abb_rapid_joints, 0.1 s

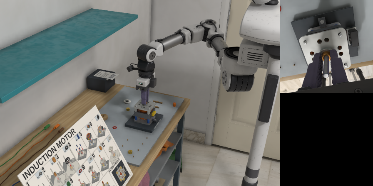R joints 63 103 -89 127 101 -83 65, 621 11 944, 0 1 -100, -1 -100 -1, 15. Torso joints 644. Base. Camera 102 1380 1733, 33 -83 -46, -93 -38 2
MoveAbsJ [62.9,102.7,-89.0,127.3,100.7,-82.7,64.6], vmax, fine, tool0;
g_MoveTo 15.0;
Set_torso [643.9];
Set_base [0.0,0.0,0.0];

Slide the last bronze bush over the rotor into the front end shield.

g_MoveTo 30.0;
Set_base [-0.1,0.1,0.0];
